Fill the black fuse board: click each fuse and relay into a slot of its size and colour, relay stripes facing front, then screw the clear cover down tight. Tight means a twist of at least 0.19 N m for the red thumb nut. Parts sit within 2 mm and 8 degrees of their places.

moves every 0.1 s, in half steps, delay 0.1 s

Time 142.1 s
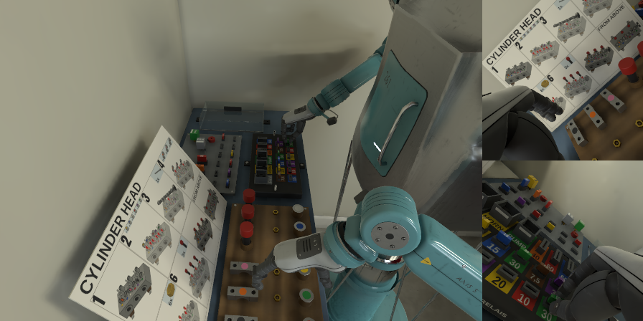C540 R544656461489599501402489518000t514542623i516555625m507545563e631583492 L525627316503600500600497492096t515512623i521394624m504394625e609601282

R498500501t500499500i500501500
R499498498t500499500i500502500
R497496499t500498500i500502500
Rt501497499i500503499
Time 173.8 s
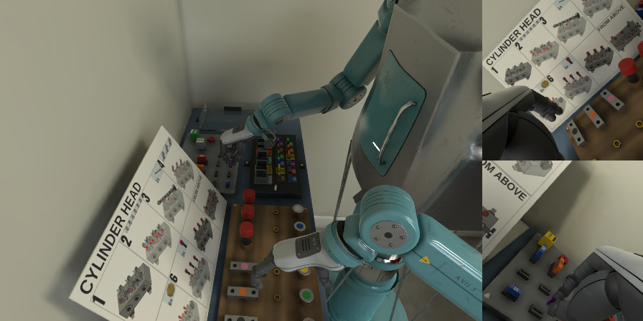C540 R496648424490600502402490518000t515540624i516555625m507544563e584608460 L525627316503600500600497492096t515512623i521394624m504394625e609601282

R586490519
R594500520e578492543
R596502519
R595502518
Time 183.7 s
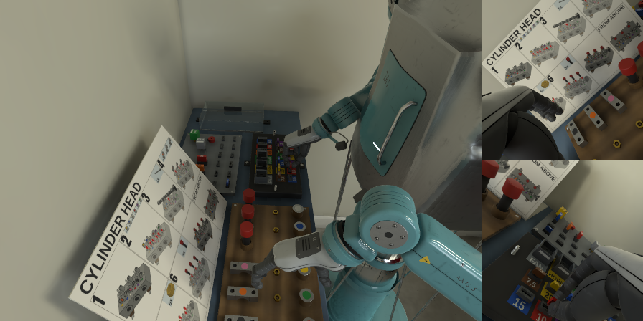C540 R541652425491600501402491517000t515540624i516555625m506544563e622602473 L525627316503600500600497492096t515512623i521394624m504394625e609601282

R500502500501502502500t502511496i501491497m500501500
R499506498t502513495i502488496
R499510498t502514495
R500510500502500499500i502487495
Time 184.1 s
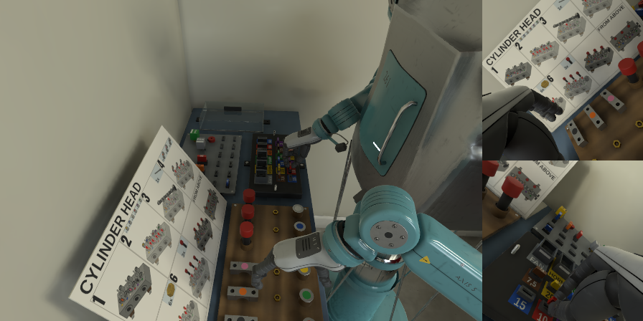C540 R541653425490599502402490518000t515541624i516555625m506545563e622602472 L525627316503600500600497492096t515512623i521394624m504394625e609601282

hold
hold
R500508500t503517493i503483493
R501510502t505528486i506472485m500499501
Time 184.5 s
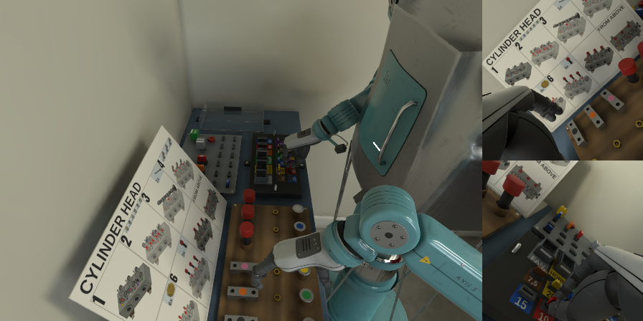C540 R541654425490599502402490518000t515541624i516555625m506545563e622603471 L525627316503600500600497492096t515512623i521394624m504394625e609601282

R503512501t506536479i508465478
R504516502
R504520502i508465478m500501499
R504524502
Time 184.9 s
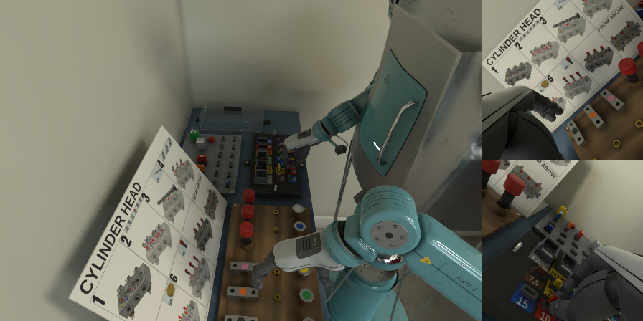C540 R541655425490599502402489518000t515542623i516555625m506544564e622603471 L525627316503600500600497492096t515512623i521394624m504394625e609601282

R507526503
R505528504
R505528504
hold
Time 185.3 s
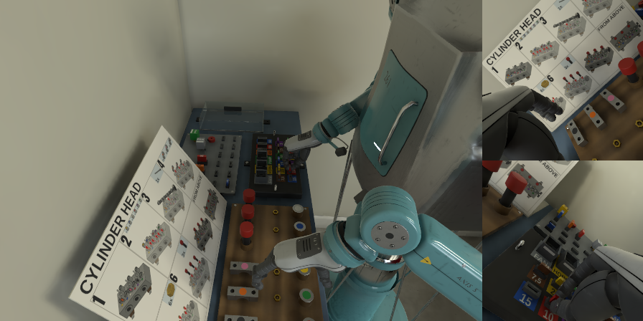C540 R542656425489599502402489518000t514544622i516556625m506546563e623603471 L525627316503600500600497492096t515512623i521394624m504394625e609601282

hold
R502510503t503518492i504480491
R498500501t500499500i500499500
R498496501i500501500
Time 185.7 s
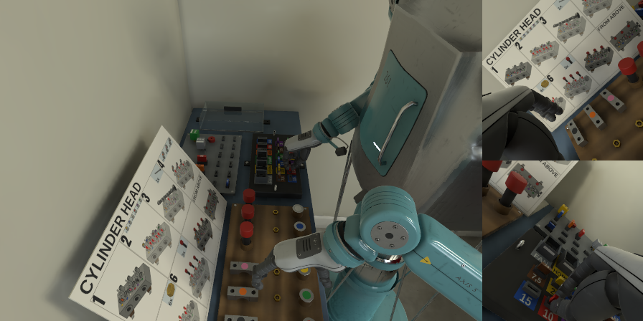C540 R542656425490599502402490518000t514542623i516557625m506546563e623603471 L525627316503600500600497492096t515512623i521394624m504394625e609601282

R498494501t500499500
R500486500t500500499i500502499
R496474501t500499499i500502499e491498508
R479464495t500499500i499503500
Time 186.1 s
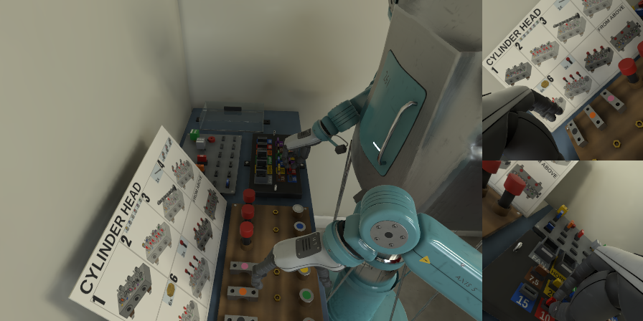C540 R542653425490600502402490518000t514540623i516559625m506546563e622603471 L525627316503600500600497492096t515512623i521394624m504394625e609601282

R456462489t500496500i499501500m500500502
R429476481t501495501m500501504
R409492477t501495501m500499505
R400498474m500498507
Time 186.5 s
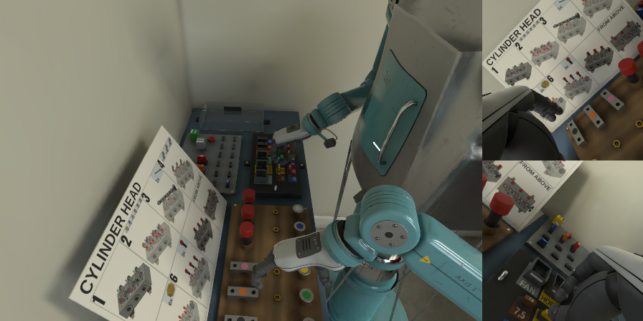C540 R527647421491600503402490518002t515536623i516560625m507546566e610608466 L525627316503600500600497492096t515512623i521394624m504394625e609601282

R400498474498500501500t500498501m500499505e411518462
R400498474t500498501i500500501
R400500474m500500502
R400506474m500500502
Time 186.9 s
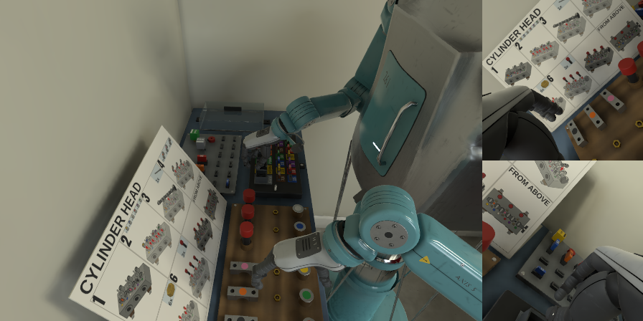C540 R508647416491600502402490518004t515533624i515560625m507544571e596610459 L525627316503600500600497492096t515512623i521394624m504394625e609601282

R409516477
R439534486m500500502e449490482
R471550493e467488505
R493546500e488494511
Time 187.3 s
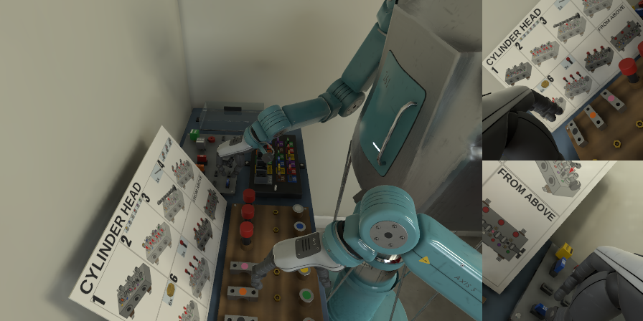C540 R492654412491600502402490518004t515533624i516560626m507544573e579609452 L525627316503600500600497492096t515512623i521394624m504394625e609601282

R500530500
R502514499
hold
hold
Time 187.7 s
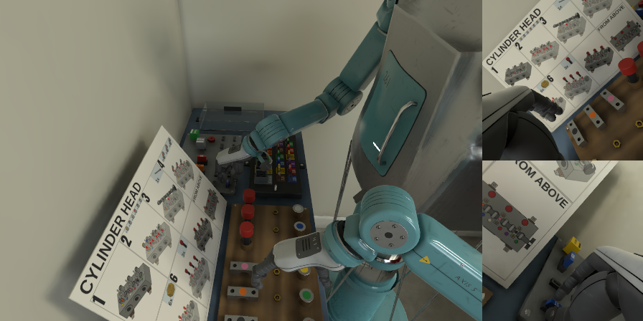C540 R492658412490599502402490518004t515533624i516560626m507544574e579609452 L525627316503600500600497492096t515512623i521394624m504394625e609601282

R503502501t500503500i500496500
Rt501506500i501493500
R502500499
Rt500505500i501493499
Rt500501500i500497499
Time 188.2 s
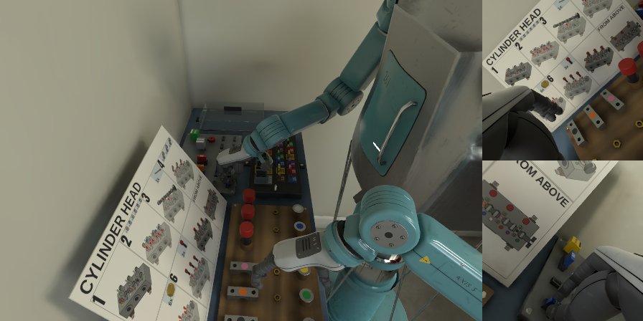C540 R492658412490599502402490518000t515537625i516555626m507544574e579609452 L525627316503600500600497492096t515512623i521394624m504394625e609601282

Rt500505498i501493498
Rt501509496i502490496m500500497
Rt501510496
Rt501510497i502490496m500500497
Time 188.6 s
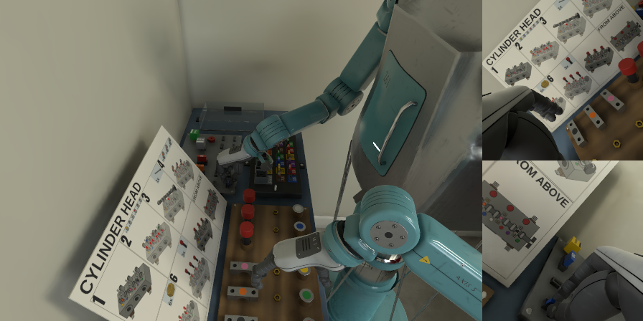C540 R492658412490599502402490518000t515538624i517553626m507544572e579609452 L525627316503600500600497492096t515512623i521394624m504394625e609601282

Rm500500497
R500496500m500500497
R500492500m500500497
R500488500
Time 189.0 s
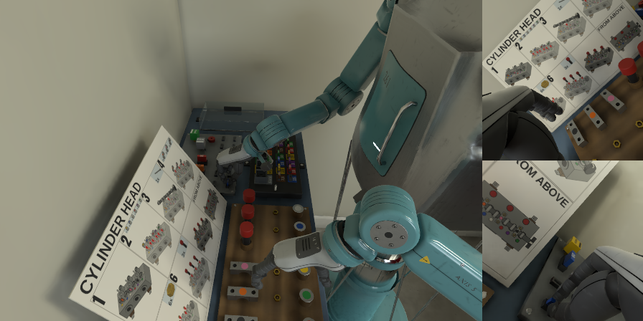C540 R492657412490599502402490518000t515538624i517553626m507544569e579609452 L525627316503600500600497492096t515512623i521394624m504394625e609601282

R500486500m500500497
R500490500
hold
Rm500500497
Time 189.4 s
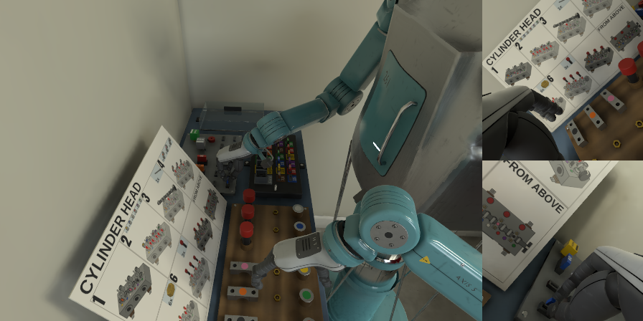C540 R492655412490599502402490518000t515538624i517553626m507544565e579609452 L525627316503600500600497492096t515512623i521394624m504394625e609601282

R500500500
R500496500
R500480500
R506464501
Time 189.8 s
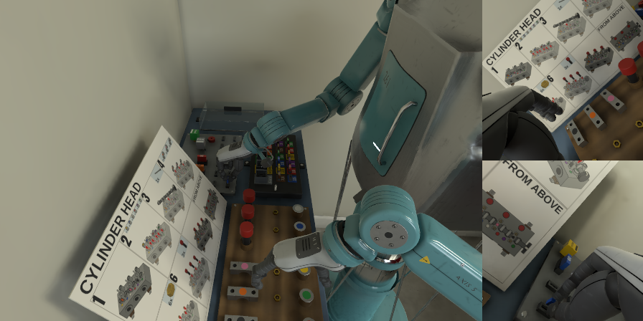C540 R492654412490600502402490518000t515538624i517553626m507544563e579609452 L525627316503600500600497492096t515512623i521394624m504394625e609601282

R528454502
R557456505
R583472508e554506533
R602492510
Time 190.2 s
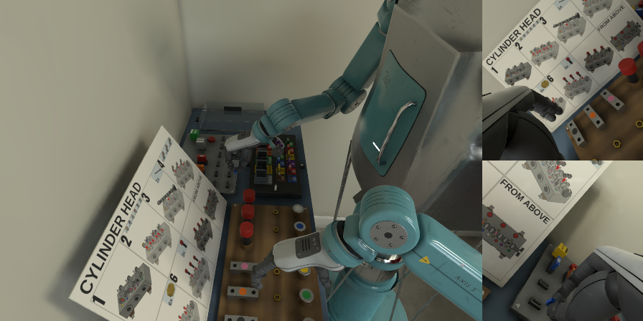C540 R503645413490599502402490518000t515538624i517553626m507544563e586609457 L525627316503600500600497492096t515512623i521394624m504394625e609601282

R609500510
R612502511
R613502510
R606504510501500497500e578482536
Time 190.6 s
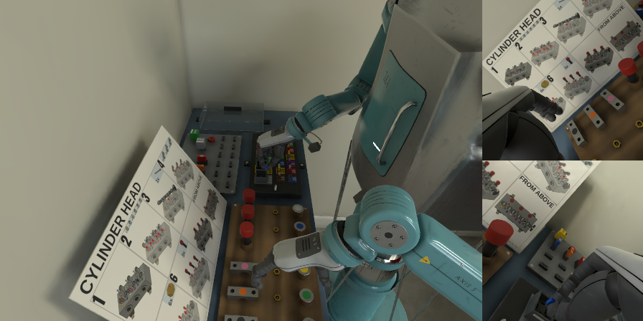C540 R524645415490599502402490518000t515538624i517553626m507544563e600609463 L525627316503600500600497492096t515512623i521394624m504394625e609601282

R582518507
R555534506
R528536502t502510497i501490497m500501500
R510528500500500500500
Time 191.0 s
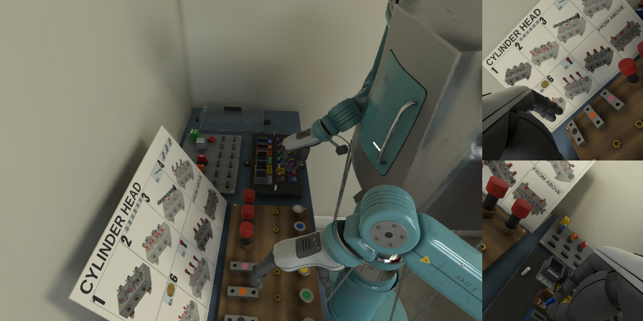C540 R540650416491600502402491518000t515538624i517553626m507544563e614606468 L525627316503600500600497492096t515512623i521394624m504394625e609601282

hold
hold
hold
R500506500t502511496i502488495
R499510498t502514495i502485494
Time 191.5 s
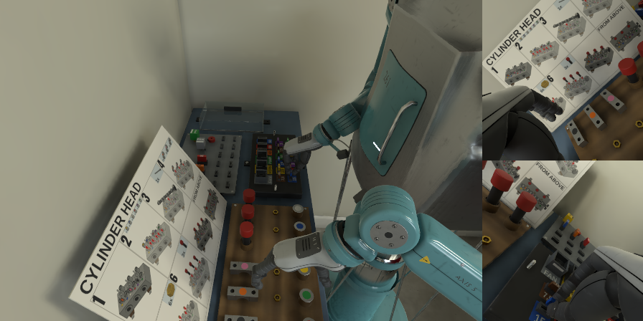C540 R540652416491600502402490518000t516538624i517554626m507545563e615606469 L525627316503600500600497492096t515512623i521394624m504394625e609601282

R500512500
R500512500
hold
hold
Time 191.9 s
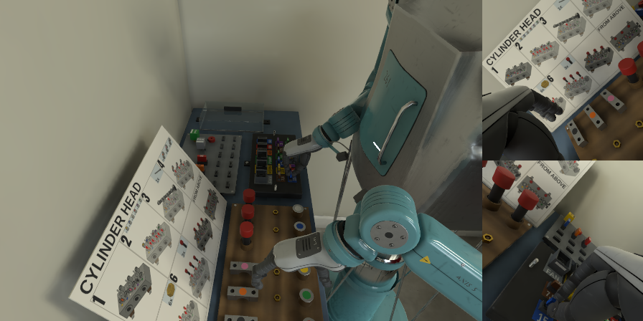C540 R540654416490600502402490518000t515539624i516553626m507545563e615606468 L525627316503600500600497492096t515512623i521394624m504394625e609601282

hold
R501508502t504524490i505476489m500500501
R501512502t506535481i508464479
R504516502t507537479i509462476
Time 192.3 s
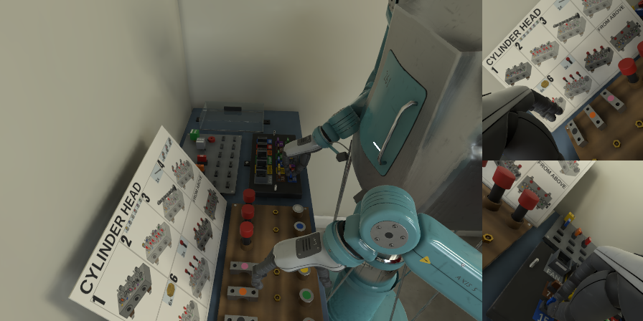C540 R540654416490600501402490518000t515539624i516553626m507545563e615606468 L525627316503600500600497492096t515512623i521394624m504394625e609601282

R504518502m500500499
R504522502t506536479i509461475
R505524504
R505526504
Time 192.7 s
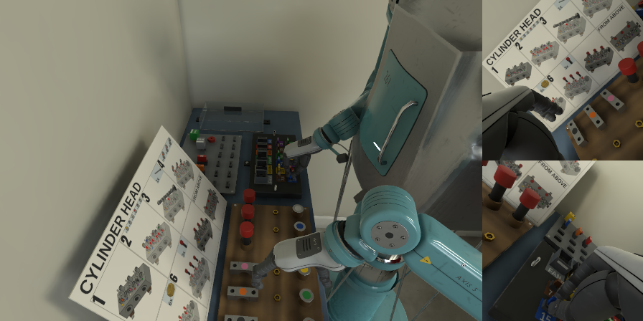C540 R540655416490599501402490518000t515541623i516553626m507545563e616606468 L525627316503600500600497492096t515512623i521394624m504394625e609601282

R507526503
R507528503
R505526504
hold
hold
